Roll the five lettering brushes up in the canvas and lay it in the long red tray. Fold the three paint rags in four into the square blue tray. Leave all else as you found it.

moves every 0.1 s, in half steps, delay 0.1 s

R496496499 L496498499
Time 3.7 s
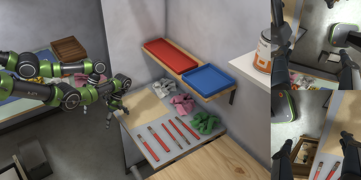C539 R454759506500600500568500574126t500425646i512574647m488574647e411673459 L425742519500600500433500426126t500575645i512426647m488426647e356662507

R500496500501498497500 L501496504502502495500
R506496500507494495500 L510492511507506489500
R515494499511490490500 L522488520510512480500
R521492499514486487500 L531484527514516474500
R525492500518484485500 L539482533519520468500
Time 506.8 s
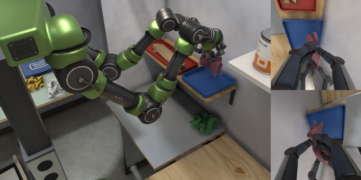C539 R577654493529590533413539470000t500490644i512503645m488504644e496677443 L567654511549587499578456545000t500509647i512494647m488494648e457667506

R557534535 L556536538501500496500
R546532528 L545534531
R533526522501500497500 L534528524
R519516512 L519518517
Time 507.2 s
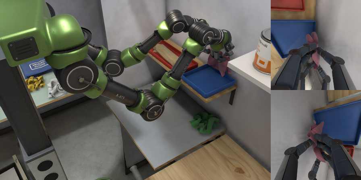C539 R586660499530589533413540471000t500490644i512503645m488504644e498675444 L576659516551586499577455545000t500509647i512494647m488494648e460665508

R506506506
hold
hold
hold
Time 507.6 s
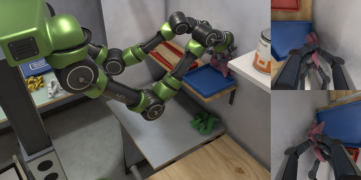C539 R587661499531589533413541471000t500490644i512503645m488504644e498675444 L577660517551586499577455545000t500509647i512494647m488494648e460664509

hold
L496498501
hold
hold
hold
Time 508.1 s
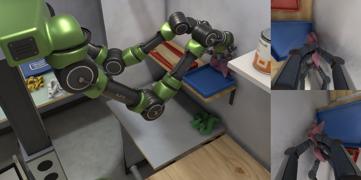C539 R587661499531589533414541471000t500490644i512503645m488504644e498675444 L577660517551586499577455545000t500509647i512494647m488494648e460664509

hold
R493504498 L491504499
R490512497 L489512498501498497500
R485520495 L483520495
R482526491 L481526494
R477528489 L476528492
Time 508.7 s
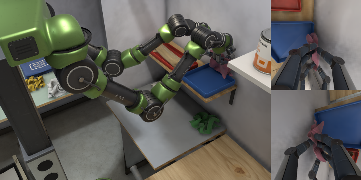C539 R586664498531589533414541471000t500490644i512503645m488504644e496677443 L575664516552586500576454545000t500509647i512494647m488494648e458667508

R476528487 L473528490
R475528488 L473528488499500503500
R475526488498500501500 L473526488
R474526486497500503500 L473526488
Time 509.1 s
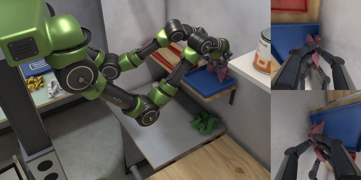C539 R582669496531589533413541471000t500490644i512503645m488504644e492681441 L571669514551586500577455545000t500509647i512494647m488494648e454671507

R474524486 L473524488499500503500
R474524486 L473524488499502503500
R476522487499500503500 L475520488499502503500
R480518490 L478518491
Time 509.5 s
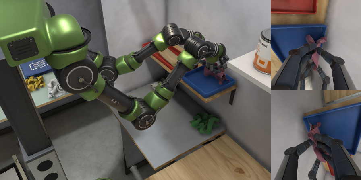C539 R579672494529590532413539470000t500490644i512503645m488504644e488684439 L568672512550587499578456545000t500509647i512494647m488494648e451674506

R482514491 L483514493
L488508496498500501500
hold
L494500500
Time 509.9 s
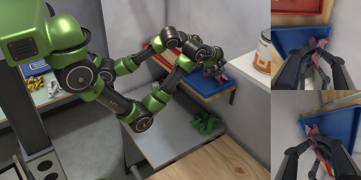C539 R577675493529590532413539470000t500490644i512503645m488504644e486685437 L566674511549587498578457545000t500509647i512494647m488494648e449676506

hold
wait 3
R490498497498500501500 L490498497
R485498493499500503500 L483498495499500503500
R476500487498500505500 L475500490498502505500
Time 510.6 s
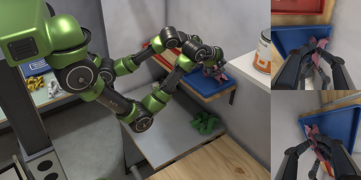C539 R576675493528591532413538470000t500490644i512503645m488504644e486685437 L566675510549587498578457545000t500509647i512494647m488494648e449676506

R471500483496500506500 L468498486498502505500
R466500482496500506500 L464500483496502506500
R466500480496500506500 L464500483496502506500
R464500481496500508500 L464500483496502506500
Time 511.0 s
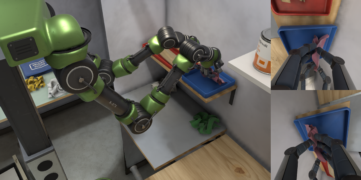C539 R572675490526592530411535469000t500490644i512503645m488504644e485687436 L561675508546589496580461545000t500509647i512494647m488494648e447677505

R466502480494498508500 L464500483496504508500
R468500481 L465500485496504508500
R471500483496498506500 L468500486
R473500484496500506500 L473498488498502505500
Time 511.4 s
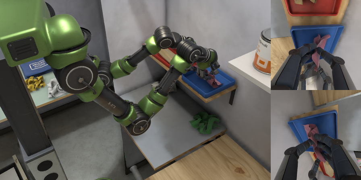C539 R566675487521593528410530467000t500490644i512503645m488504644e483687435 L555675505542590493582465545000t500509647i512494647m488494648e445679505

R477500489 L477500489497502503500
R485500493
hold
hold
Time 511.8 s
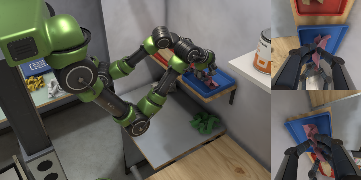C539 R564675486520594527410529467000t500490644i512503645m488504644e482688435 L554676503541591492583466544000t500509647i512494647m488494648e444679504

hold
R497496499502500495500 L497494503502500495500
R497492499504502488500 L497490503504502488500
R497488499508502480500 L497486503508504480500
R498484501510504473500 L495482504510504473500
R498482501511504471500 L495480504511504471500
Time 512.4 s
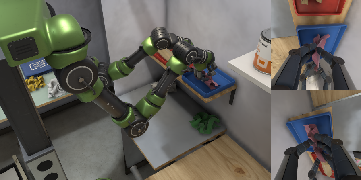C539 R565674485526592530412535469000t500490644i512503645m488504644e479690434 L554674504547588494581460542000t500509647i512494647m488494648e441682504

R498480501512504468500 L497480503510504469500
R500482500512504468500 L499480504510506469500
R501482502512504468500 L499480504510506467500
R503484503513504470500 L500484506512506468500
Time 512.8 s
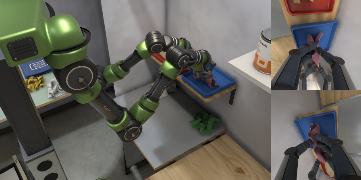C539 R565671486542584535418551473000t500490644i512503645m488505644e472693430 L554671504560580497575445538000t500509647i512494647m488494648e435686504

R505484502513504470500 L503484508512506468500
R511488507515502469500 L508486510514504468500
R516492509517502469500 L513490512514502468500
R521496512517502469500 L519492517517500469500
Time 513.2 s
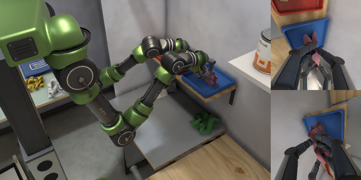C539 R567669487555574540427566479000t500490644i512503645m488505644e466696427 L556669505573569501565431531000t500509647i512494647m488494648e430689505

R524496513517502471500 L523494517517500469500
R526496514515500471500 L524496519517500471500
R524496513516500473500 L521496518516500473500
R521498512513500476500 L516498516513500476500
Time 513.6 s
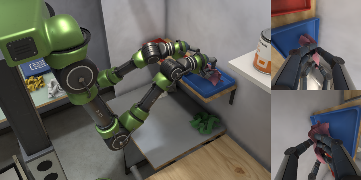C539 R572668490566559546440579486000t500490644i512503645m488505644e462697425 L561668508584554507551418524000t500509647i512494647m488494648e427690505

R516498509510500482500 L511496513510500482500
R508498506506500487500 L505498509
R503498501
L497498503501502497500
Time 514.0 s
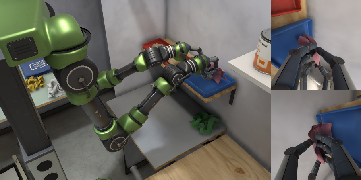C539 R574668491571551549446584490000t500490644i512503645m488505644e460697424 L563668509587548510545413520000t500509647i512494647m488494648e427690506

L496498501
hold
hold
hold
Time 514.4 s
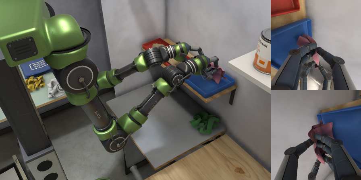C539 R574668491571550549447584490000t500490644i512503645m488505644e460697424 L563668509588547509545413519000t500509647i512494647m488494648e427691506

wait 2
R505494502500502500500 L499494504
R510490505 L507490508
R518484510 L515484512
R524482513 L520480516501500497500
R527480516 L523478517
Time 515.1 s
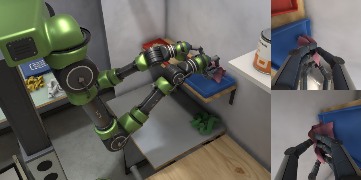C539 R576666492571550549447584490000t500490644i512503645m488505644e463697425 L566666511588547509545413519000t500509647i512494647m488494648e429689506

R527480518502502499500 L526480519
R529484517 L527484518
R529488517 L528488520
R529498517 L526498519
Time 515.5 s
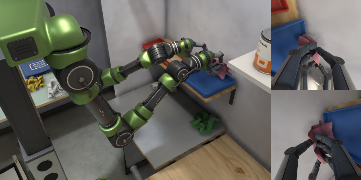C539 R580664495572550549447584491000t500490644i512503645m488505644e468695428 L570664513588546509544412519000t500509647i512494647m488494648e433687507

R524506515 L520508516
R513518508498500501500 L510518509
R500522500 L496524501498500501500
R484524491497500503500 L481522494497500503500
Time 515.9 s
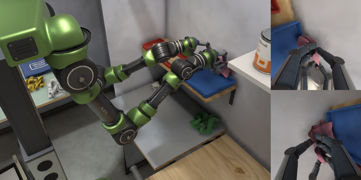C539 R584665497571550549447584491000t500490644i512503645m488505644e470694430 L574665515588546509544412519000t500509647i512494647m488494648e435686508

R474520486496500506500 L470520487494500508500
R468516481494500508500 L465514485494500508500
R468514481493500511500 L466512482493500511500
R470516481493500515500 L467516484492500513500
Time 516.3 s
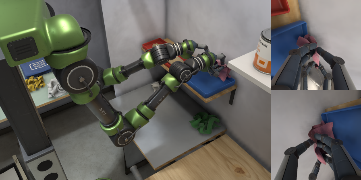C539 R580669495569554547444582489000t500490644i512503645m488505644e466695428 L569669513586550508548415521000t500509647i512494647m488494648e432688507

R473518482490500518500 L469518483490500518500
R473520484486500522500 L472520486486500522500
R476522485483500525500 L472520486485500524500
R476522487483500525500 L475520488485502524500
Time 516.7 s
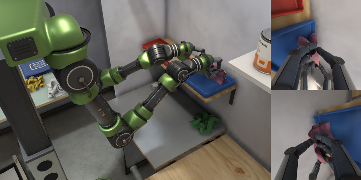C539 R576672492564563544436576484000t500490644i512503645m488505644e466695427 L566672511581558505555421526000t500509647i512494647m488494648e431688506

R479520488485500524500 L475518490485502524500
R482516490488502521500 L480516492488500521500
R484512491491502516500 L483512493491500516500
R489508493493502511500 L488508496493500511500
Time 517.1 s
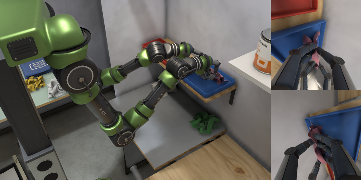C539 R573676491555574539427566479000t500490644i512503645m488505644e468695429 L562676509573568500565431532000t500509647i512494647m488494648e432688506

R492504496496500506500
hold
hold
hold
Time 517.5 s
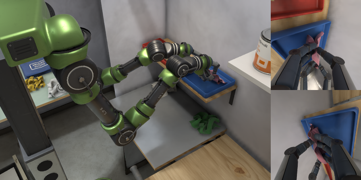C539 R572677490552576537425562478000t500490644i512503645m488505644e469695429 L561677508570571499567434533000t500509647i512494647m488494648e433687506

R494488496499500503500 L490486497499500503500
R488478491498498507500 L485476495498498507500
R481464488497496510500 L477462489498498511500
R475454483496494514500 L472454486498498513500
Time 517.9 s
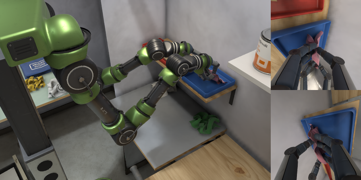C539 R571674489550578537424560477000t500490644i512503645m488505644e470694430 L560674507568573499569436534000t500509647i512494647m488494648e434687506

R471450483495494515500 L469448483497498516500
R468446481493494517500 L469446483497496516500
R468446481493494517500 L469444483496496518500
R468446481493494517500 L466446482496496518500
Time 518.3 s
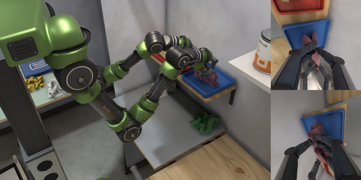C539 R566666486541584536419552472000t500490644i512504645m488505644e476691432 L555666504561580499574444537000t500509647i512494647m488494648e438684504

R465452478493494517500 L464450481496496518500
R460458478493494517500 L459456478496498518500
R455468473493496517500 L453466476493498517500
R450478471493498515500 L448478474493498515500
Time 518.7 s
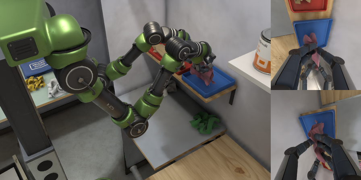C539 R561660483533588535416544468000t500490644i512504645m488505644e482688434 L550660501554584497578451539000t500509647i512494647m488494648e443680502

R447486470493498515500 L445488470492500513500
R445494470492500513500 L445494470492500513500
R448504472491500516500 L448504472493500515500
R450514473491500516500 L451514475491500516500
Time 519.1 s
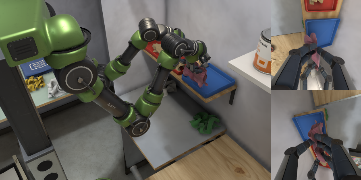C539 R553659478526591531413536466000t500490644i512504645m488505644e483688434 L542659496547588494582459541000t500509647i512494647m488494648e443680500

R463530479490500518500 L462530482489500517500
R476542487489500517500 L475542490489500517500
R496548499489500517500 L494548500491500516500
R512546511490500514500 L512544511493500515500
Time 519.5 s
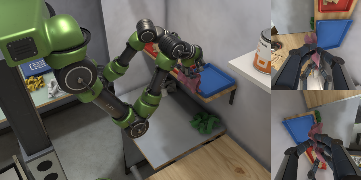C539 R548665475517595526410526464000t500490644i512504645m488505644e481689433 L537665493539591489585469543000t500509647i512494647m488494648e441681500

R528534520493500511500 L529534522493500511500
R541522526496500508500 L542522528494500508500
R547512530498500505500 L547514532496500506500
R549508530 L549508532
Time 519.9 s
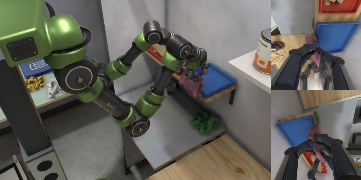C539 R554670479512597523409520463000t500490644i512504645m488505644e484687435 L543670497533593486587476544000t500509647i512494647m488494648e445679503

R549510530497500503500 L548508534497500503500
R547512530 L547510532
R547514530497500503500 L548514534499500503500
R547516530 L547516532499500503500
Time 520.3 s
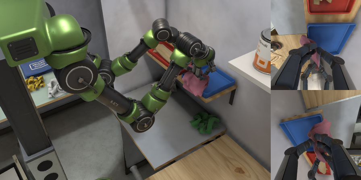C539 R562672484510597522409517463000t500490644i512504645m488505644e489684438 L551672502531594485587478544000t500509647i512494647m488494648e449676505

R546514528499500503500 L547516530
R541514526 L542514530498500501500
R533512522 L535510526498500501500
R525510517500502500500 L526508520
